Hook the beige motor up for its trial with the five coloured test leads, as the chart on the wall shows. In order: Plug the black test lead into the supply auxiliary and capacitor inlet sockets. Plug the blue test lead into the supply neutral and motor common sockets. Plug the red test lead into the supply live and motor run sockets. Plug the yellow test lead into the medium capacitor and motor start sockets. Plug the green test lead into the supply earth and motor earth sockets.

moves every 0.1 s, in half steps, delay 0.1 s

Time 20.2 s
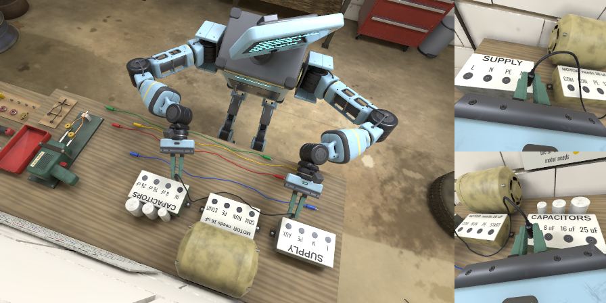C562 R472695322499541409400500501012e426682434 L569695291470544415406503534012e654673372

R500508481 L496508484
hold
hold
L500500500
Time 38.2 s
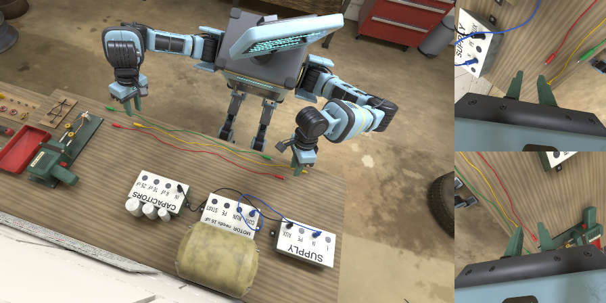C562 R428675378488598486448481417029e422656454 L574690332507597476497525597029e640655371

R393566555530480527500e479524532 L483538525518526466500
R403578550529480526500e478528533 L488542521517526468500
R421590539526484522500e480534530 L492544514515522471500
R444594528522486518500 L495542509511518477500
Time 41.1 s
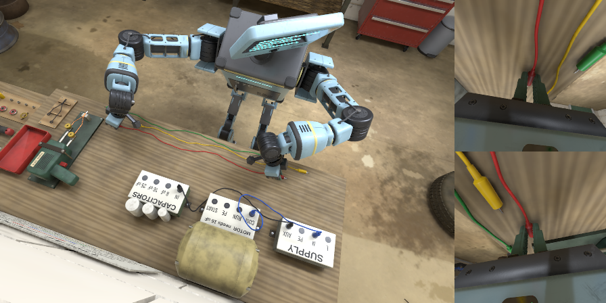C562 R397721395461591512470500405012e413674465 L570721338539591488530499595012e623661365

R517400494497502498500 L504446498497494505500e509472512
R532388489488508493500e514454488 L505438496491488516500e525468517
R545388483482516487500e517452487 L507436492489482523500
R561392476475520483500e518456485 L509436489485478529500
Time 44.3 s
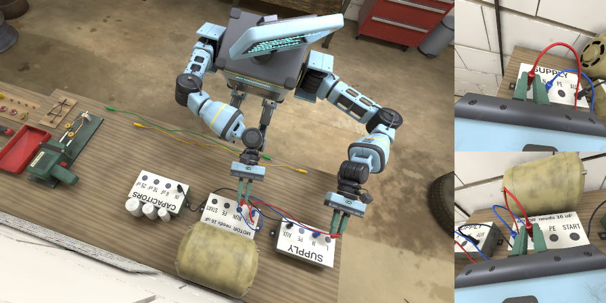C562 R527696302485541410401500516012e478671403 L603697276471541413405500532012e669683382

hold
hold
hold
hold
hold
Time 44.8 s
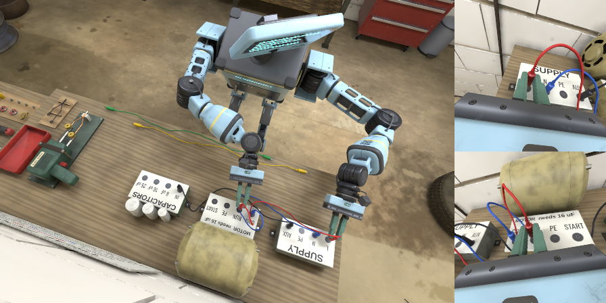C562 R526698300485541410401500516012e478673402 L603698275471541414405500532012e668683381

R498500499
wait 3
R504504509
R510506515
R506508510
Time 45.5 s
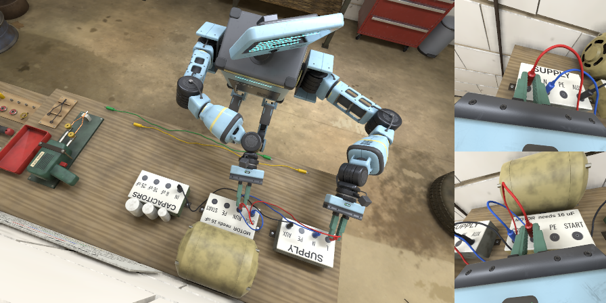C562 R527698301485541410401500516012e478673402 L603698275471541414405500532012e668683381

R498508496
R476504470
R457500447
R449500437
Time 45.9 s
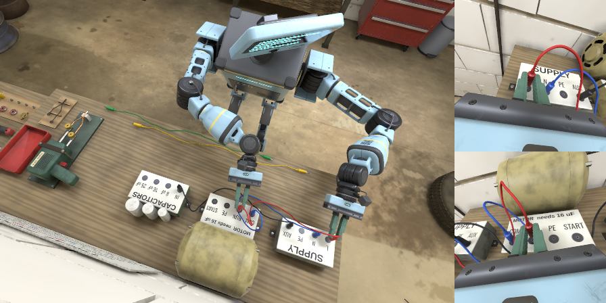C562 R524699298485541410401500517012e478674402 L603698275471541413405500532012e668683381

R454500445
R478498475
R507496509
R531492537
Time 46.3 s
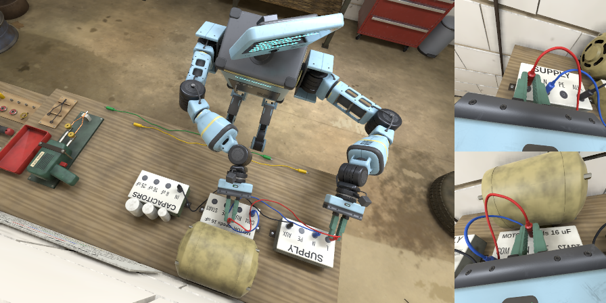C562 R517700289485541410401500516012e480677401 L603698275471541414405500532012e668683381

R543492553e489478503
R540494547
R527498532
R513502517
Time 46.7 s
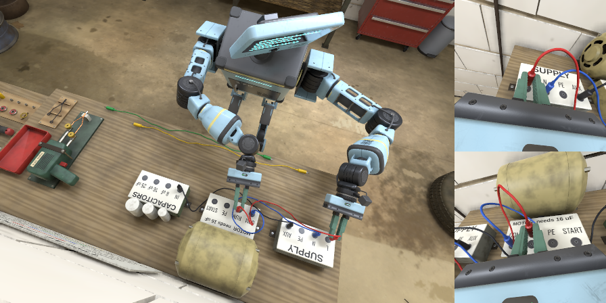C562 R525698299485541410401500517012e478673402 L603698275471541413405500532012e668682382

R504500505
hold
hold
R500504500 L500504500
R500508500 L502508501
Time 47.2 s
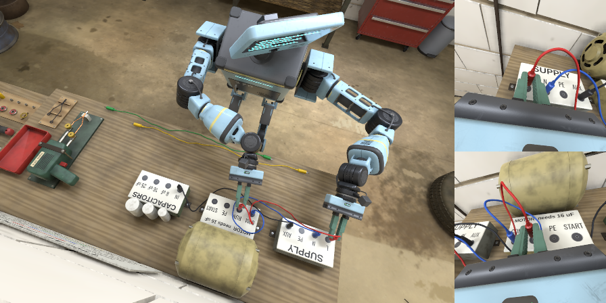C562 R526698300485541410401500517012e478673402 L603698275471541414405500532012e668682382

R500514500 L502514501
R500518500 L500518500
R500520500 L500522500
R498524499 L500526500
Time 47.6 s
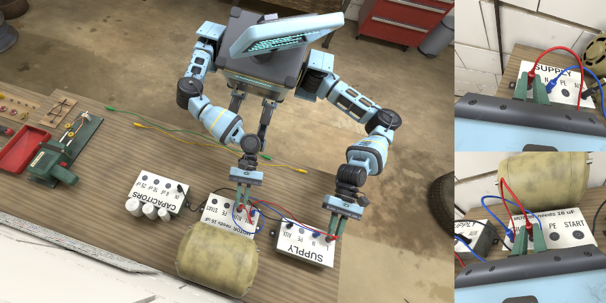C562 R526701300485540410401500516012e478674402 L603700275471540413405500532012e669683382

R499530497 L501532498
R499532497505500499500 L501536498506500497500
R499538497 L501540498
R498542496510502499500 L502544497509498496500
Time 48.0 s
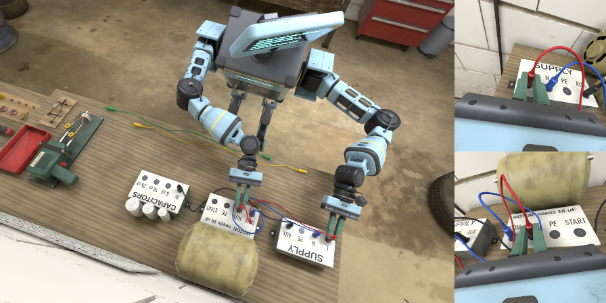C562 R526702301485539409401501516012e478676402 L603702276470539413405500532012e669685382

R499536497 L502544497
hold
hold
R499524497507500500500 L501526498
R499514497506500501500 L501514498506500497500
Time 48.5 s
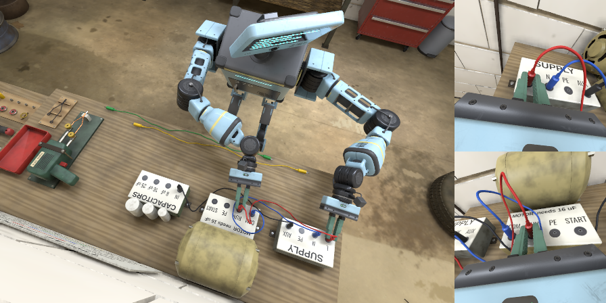C562 R526703301485539409401501516012e478677402 L603704276471539412405500532012e669685382

R499506497 L501508498505500499500
R498502499503500499500 L503502499
R498500499
hold
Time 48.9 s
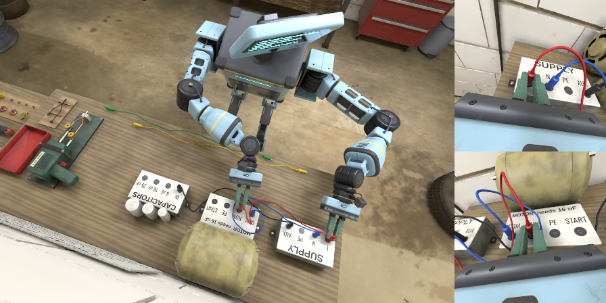C562 R526703300485540410401500516012e478676402 L603704276471540413405500532012e669685382

hold
R498500499500502500514 L502500501500500500514
hold
hold
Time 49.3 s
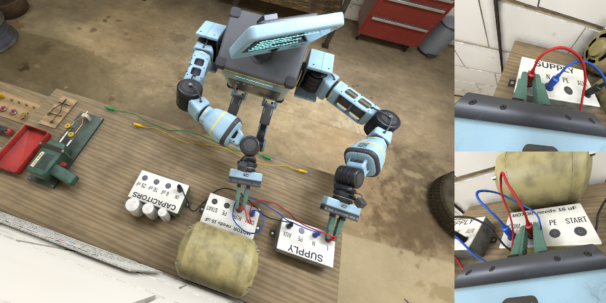C562 R526703300485540410401501517019e478676402 L603704275471541413405500532014e669685382

R502500501 L500500500
hold
hold
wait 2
R502490517 L504494514
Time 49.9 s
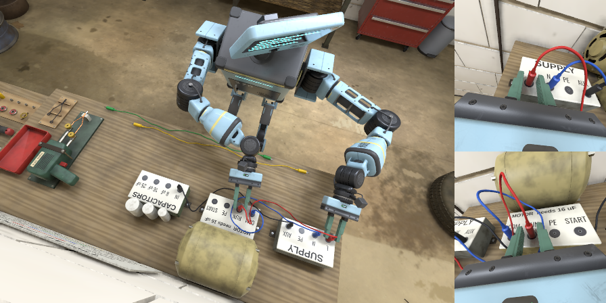C562 R526703300485540410401501517026e478676402 L603704276471541413405500532026e669685382

R504478537e479474508 L509488528e511500509
R499456557 L513480545501502494500e527488525
R492438569502498501500 L516478556504508489500
R472428579510492506500 L510480557510516478500
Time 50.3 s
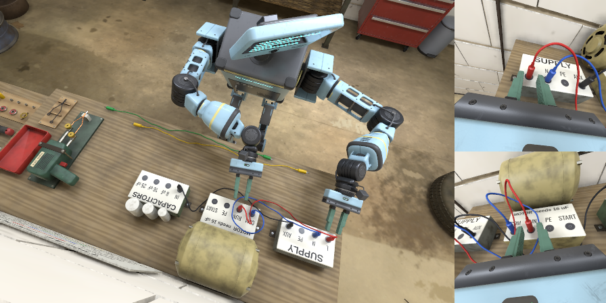C562 R526697309485540410401500517026e473672404 L605700283471542414406502533026e672684385

R452430581520486514503 L505490554517524468503
R436438581528478519500 L499492553519528465500
R425446579534474520500e417446565 L499492553520528466500
R417456578538472522500e423454568 L496494554519528465500
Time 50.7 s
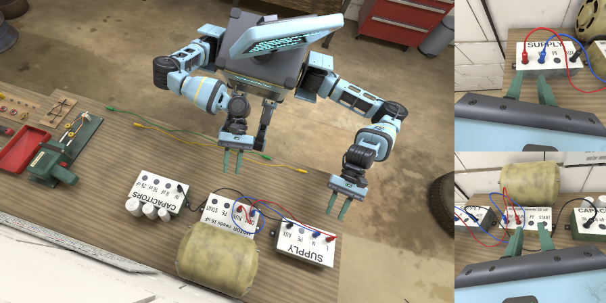C562 R515682327491553416401488503029e458660413 L606698295468559426415518550029e676681390

R412462578539470525500 L494494554520528463500
R406470577539470525500 L492496553520528463500
R401478577538470522500 L490498552519528465500
R399484577538470522500 L490500552519528465500
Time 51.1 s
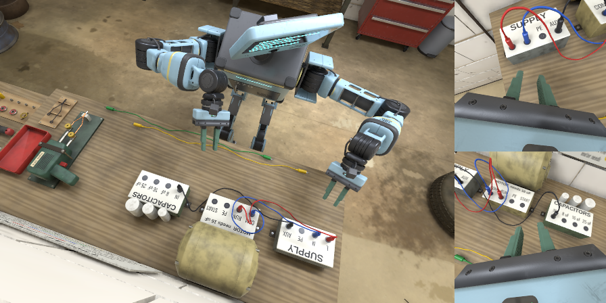C562 R496675344496573432406474477029e442652427 L604696307472577442435529570029e675677389

R396490578539472525500 L489498554520526463500
R393496576539472525500e461498554 L487500553520526463500e474468480
R391500575538470522500e465498551 L488502551519528465500
R391508575538470522500 L488502551519528465500
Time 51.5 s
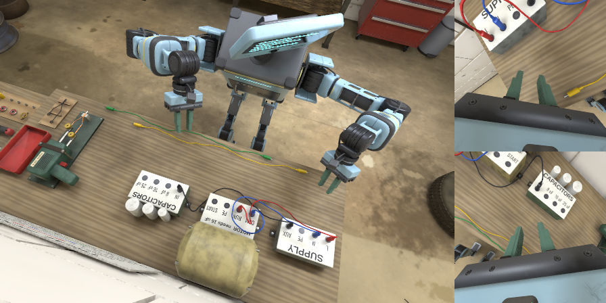C562 R473673360495588453420469449029e431652440 L602696318484590459460532586029e670671385

R392514573537472524500 L486502552519526465500
R391522570539472525500 L487504550519526465500
R389528569539472525500 L487506550520528463500
R392540569539472525500 L488510548520528463500
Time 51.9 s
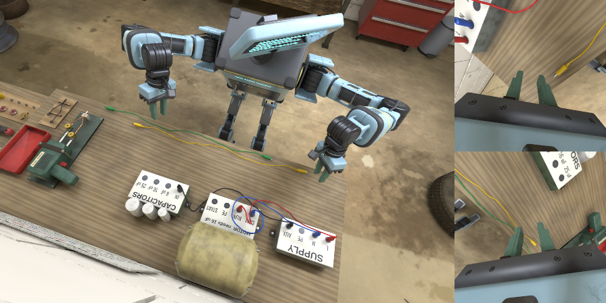C562 R450676376486596477439474425029e424654449 L599697330502596473487527596029e663666381

R396550566537472524500e474522540 L486512547519526465500
R402564560538472522500e476526537 L487516546519526465500
R412574555537472524500e478528533 L489520542519526465500
R432586541533476522500 L491524534517524468500
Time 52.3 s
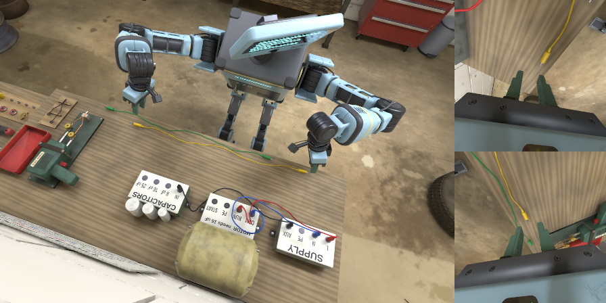C562 R428688390472596500460488409029e418660458 L596699340524596484514513598029e654662376

R453586528525480517500 L492526525514520473500
R475574515516488509500 L495530516510514483500e479492492
R490552506507496504500 L497528510505506491500e490484501
R497526501 L500516504e496490502
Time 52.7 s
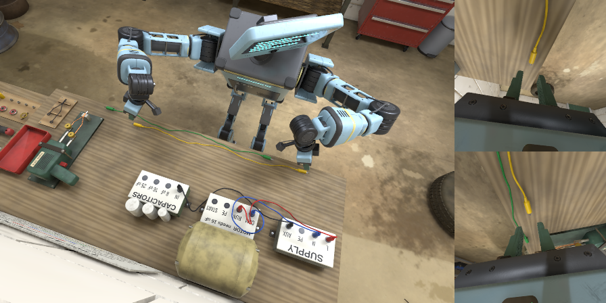C562 R419705396461592511473500404029e415667462 L594705345538592489528500596029e647660373

R500508500 Le500500500
hold
L500500500
R500504500 L500504500
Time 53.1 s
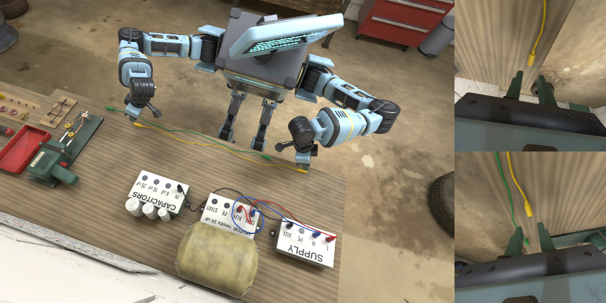C562 R419707396461591511473500404029e414668462 L594707346539591489528500596029e647659373

R501524498 L501524498500498500500
R502544497 L500546496500496500500
R502556497 L500556496
R499556497 L499556497e501518494
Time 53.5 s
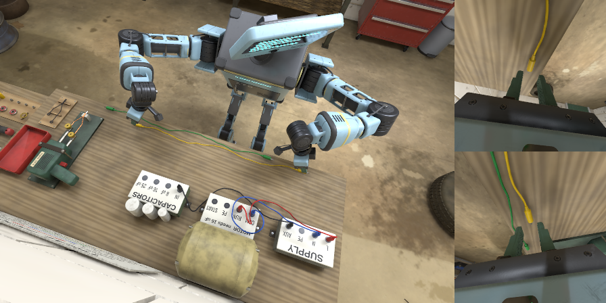C562 R419713396461591511473500404029e414670462 L594713345539591490526500597029e647662372

R500544500 L500544500
R500528500 L500526500
R500514500 L500514500
R500506500 L500508500
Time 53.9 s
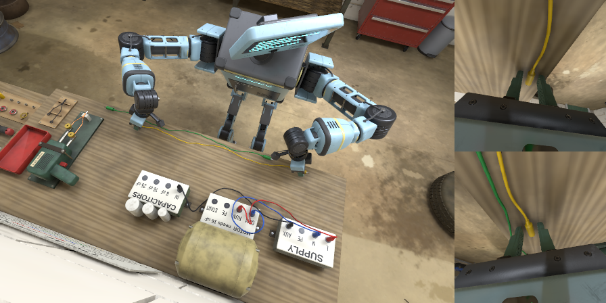C562 R419722396461591511473500404029e413674462 L594721345540591489526500597029e647665371

R500506500
R500506500500500500471 L500508500502500501471
hold
hold
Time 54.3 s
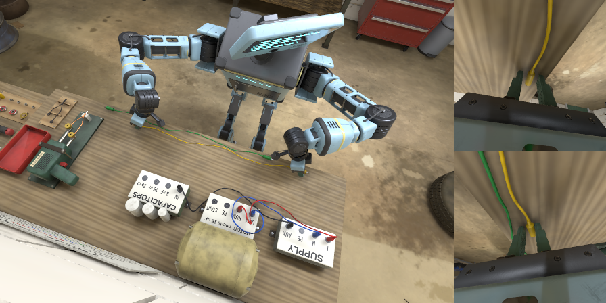C562 R419722396461591511473500404013e413674462 L595721346539591490526499597021e647665371

hold
hold
hold
R499486495 L499486495
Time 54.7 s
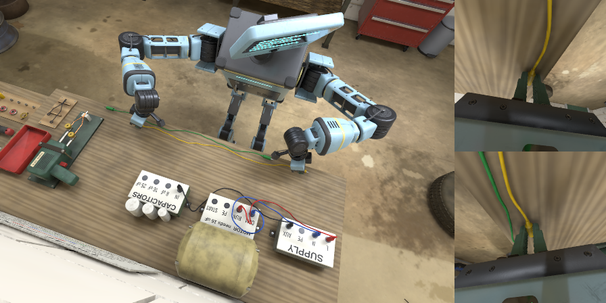C562 R419722396461591511473500404012e413674462 L594721346539591490526499597012e647665371

R502464492498502499500 L497460494497500501500
R510442487489510491500 L488426497495494509500
R518432481477518484500e503474506 L478404501489484519500e502458517
R526434471466524480500 L463396497482476531500
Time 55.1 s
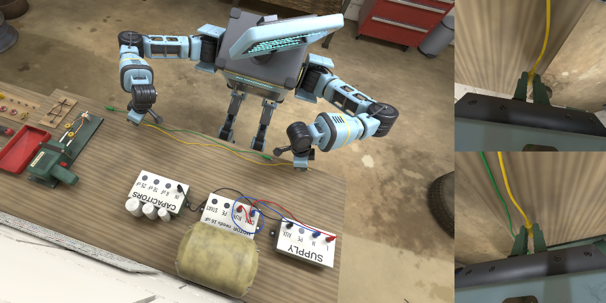C562 R421713394465594507468496405012e414672461 L592710345535593489522503597012e647662372

R533442459460530477500 L447400495478470541500
R537450450460532474500 L432410490478466545500
R540456444460532474500 L419418487476466544500
R543464439460532474500 L407430485475466546500e472466504
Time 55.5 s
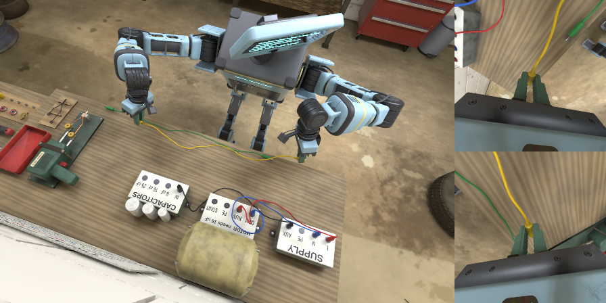C562 R428701384481597486445478419012e414668462 L580689343510597479495522597012e647654375

R542472437460530474500 L397442481475466546500e462480494
R542476432458530473500 L391456475475466546500e453498481
R540480428458532473500 L387470471475466546500e448512474
R538486427458532473500 L387482468475466546500e444516474
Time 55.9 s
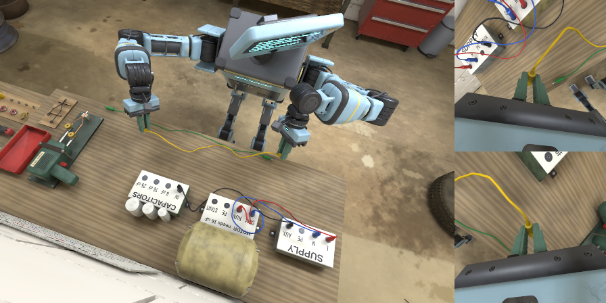C562 R437694370494591459423470444012e415668461 L557677338487591461461532586012e639650373

R537490429459532476500 L387492463475466546500
R535492428459532476500 L389504460474466548500
R534496427458532473500 L394514456474466548500
R529502427458532473500e504518477 L399528450475466546500
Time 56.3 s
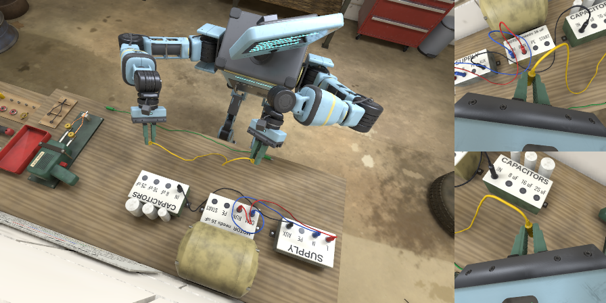C562 R445692354497575434407473474012e415671458 L533676330471574440430527566012e625653369

R525504426459532476500e506516474 L407536445474466545500
R520508426459532476500 L419548441474466545500
R515512428460530474500 L430554438476468544500e431544487
R507516432466526480500 L447556441481476533500e438542491
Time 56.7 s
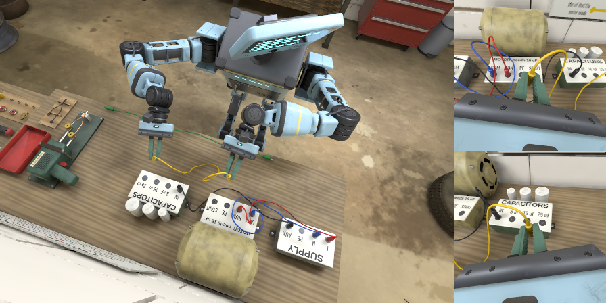C562 R451694338491553416401489504012e417675451 L514685318469551420409509541012e610660364

R502518441474520485500 L463554448486486520500e456542492
R501516454486510492500 L478546459494492510500
R499516467495504497500 L489532471
R498508483 L496518486
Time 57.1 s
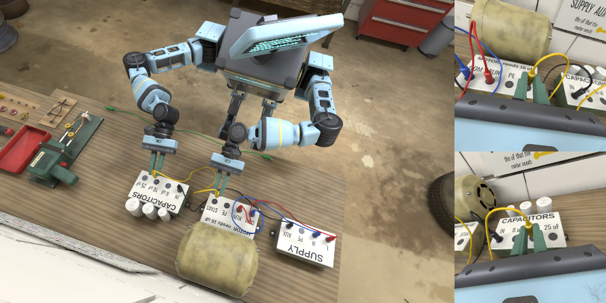C562 R451697326485541410401500516012e420682442 L506695308471541413405499531012e599668363

R500504496
hold
hold
R499502502 L497504498
R499504502 L492508498
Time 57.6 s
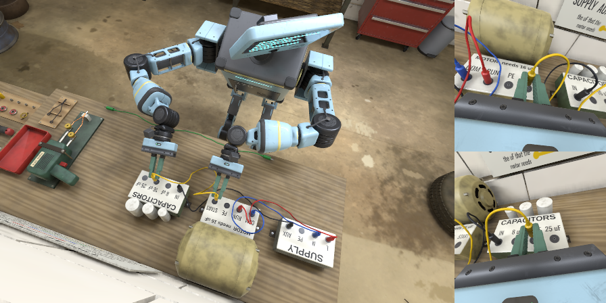C562 R451698325485540410401500517012e421683441 L506697307471541413405500531012e599670363

R500506500 L494512499
R500508500 L498512499
R500512500 L500516500
R500518500 L500520500
